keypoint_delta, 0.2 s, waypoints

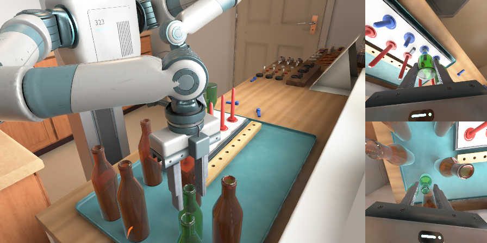R -4 376 382, 0 100 0, 79 0 62, 50. L 45 359 829, 31 95 9, -23 -1 97, 53. Base. Camera 498, -2 47 88, 100 5 0

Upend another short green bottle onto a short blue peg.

R501500500499500499499501499 L501503500500501490496501510 B500500500
